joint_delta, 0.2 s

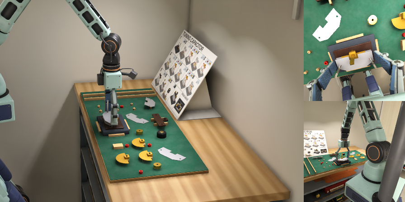R joints 9 30 -14 113 12 38 -19, 447 -160 63, 0 1 -100, -22 -97 -1, 114. Torso joints 378. Base. Camera -244 -1776 851, 44 81 -38, 89 -46 3

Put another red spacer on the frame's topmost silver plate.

R487449485484478564519500 B500500500
